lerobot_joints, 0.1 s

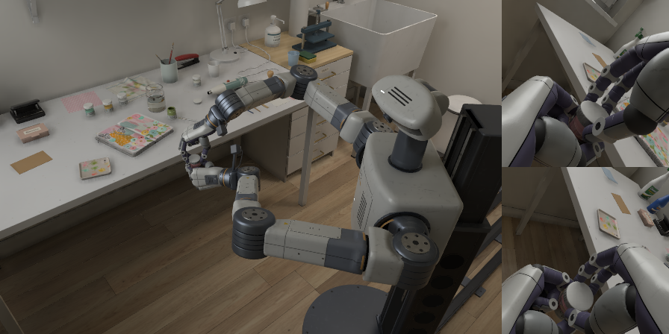R joints 105 52 -95 103 -111 68 -129, 620 -229 106, 7 -2 -100, 99 8 7, 27, tips 20 24 124, 27 69 125, 4 64 124, -10 43 56, -22 42 50. L joints 90 -6 -108 82 6 -67 -172, 631 -239 72, 54 -81 -22, -83 -55 0, 8, tips 20 -27 123, 17 -55 124, 6 -45 59, -10 -43 56, -22 -42 51. Torso joints 456. Base. Camera 372 809 886, 5 -79 -61, -100 -7 1
{"right_j1.pos": 105.1, "right_j2.pos": 52.5, "right_j3.pos": -94.9, "right_j4.pos": 102.9, "right_j5.pos": -111.0, "right_j6.pos": 67.9, "right_j7.pos": -129.4, "right_grip.pos": 28, "right_thumb_x.pos": 20.0, "right_thumb_y.pos": 24.4, "right_thumb_z.pos": 124.0, "right_index_x.pos": 26.6, "right_index_y.pos": 68.6, "right_index_z.pos": 125.4, "right_middle_x.pos": 4.0, "right_middle_y.pos": 63.9, "right_middle_z.pos": 124.2, "right_ring_x.pos": -10.1, "right_ring_y.pos": 42.9, "right_ring_z.pos": 55.7, "right_little_x.pos": -22.1, "right_little_y.pos": 42.1, "right_little_z.pos": 50.5, "left_j1.pos": 89.9, "left_j2.pos": -6.5, "left_j3.pos": -108.3, "left_j4.pos": 81.6, "left_j5.pos": 6.3, "left_j6.pos": -66.8, "left_j7.pos": -172.4, "left_grip.pos": 8, "left_thumb_x.pos": 19.6, "left_thumb_y.pos": -27.4, "left_thumb_z.pos": 122.7, "left_index_x.pos": 16.8, "left_index_y.pos": -55.0, "left_index_z.pos": 123.7, "left_middle_x.pos": 6.2, "left_middle_y.pos": -45.3, "left_middle_z.pos": 58.6, "left_ring_x.pos": -10.4, "left_ring_y.pos": -42.9, "left_ring_z.pos": 55.9, "left_little_x.pos": -21.8, "left_little_y.pos": -41.9, "left_little_z.pos": 50.9, "t1.pos": 456.2, "forward.pos": 0.0, "left.pos": 0.0, "turn_left.pos": 0.0}

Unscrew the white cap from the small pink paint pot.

{"right_j1.pos": 104.5, "right_j2.pos": 53.4, "right_j3.pos": -94.3, "right_j4.pos": 102.3, "right_j5.pos": -108.6, "right_j6.pos": 64.8, "right_j7.pos": -136.3, "right_grip.pos": 12, "right_thumb_x.pos": 12.9, "right_thumb_y.pos": 71.5, "right_thumb_z.pos": 99.9, "right_index_x.pos": 20.7, "right_index_y.pos": 41.5, "right_index_z.pos": 114.5, "right_middle_x.pos": 5.2, "right_middle_y.pos": 47.7, "right_middle_z.pos": 116.4, "right_ring_x.pos": -10.3, "right_ring_y.pos": 43.1, "right_ring_z.pos": 55.5, "right_little_x.pos": -21.7, "right_little_y.pos": 42.1, "right_little_z.pos": 50.4, "left_j1.pos": 90.1, "left_j2.pos": -6.0, "left_j3.pos": -108.3, "left_j4.pos": 82.3, "left_j5.pos": 6.2, "left_j6.pos": -65.7, "left_j7.pos": -172.5, "left_grip.pos": 0, "left_thumb_x.pos": 20.5, "left_thumb_y.pos": -74.1, "left_thumb_z.pos": 96.7, "left_index_x.pos": 25.7, "left_index_y.pos": -15.3, "left_index_z.pos": 96.5, "left_middle_x.pos": 6.4, "left_middle_y.pos": -44.7, "left_middle_z.pos": 63.6, "left_ring_x.pos": -10.5, "left_ring_y.pos": -42.5, "left_ring_z.pos": 56.2, "left_little_x.pos": -21.0, "left_little_y.pos": -41.1, "left_little_z.pos": 51.4, "t1.pos": 456.2, "forward.pos": 0.0, "left.pos": 0.0, "turn_left.pos": 0.0}
